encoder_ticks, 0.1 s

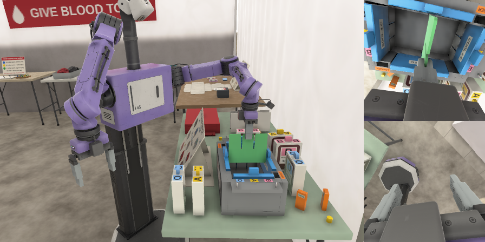R joints 157 -14 -37 124 48 -58 -39, 374 -406 323, 0 0 -100, 0 -100 0, 94. L joints 105 44 72 94 -50 -98 -63, 539 204 272, 0 0 -100, -63 77 0, 3. Torso joints 780. Base. Camera 1016 -671 724, -66 66 -36, 72 69 -5
3836,1890,1624,3459,2596,1387,1604,94,3239,2550,2867,3115,1478,931,1326,3,780,0,0,2048

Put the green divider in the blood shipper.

3835,1891,1625,3459,2596,1388,1604,94,3190,2546,2855,3112,1416,991,1305,0,780,0,0,2048
